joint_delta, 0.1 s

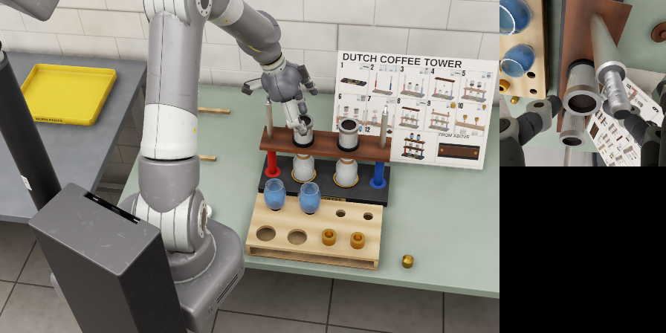R joints -26 34 -14 107 -32 42 -9, 616 55 245, 17 -30 -94, 87 50 0, 52, tips 0 -39 176, 30 100 175, 0 36 178, -30 94 176. Torso joints 833. Base. Camera -469 -607 1451, 53 42 -74, 55 -83 -7

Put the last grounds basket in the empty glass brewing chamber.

R504479509500499517475512t500495500i500516490m500506500r500518490 B500500500
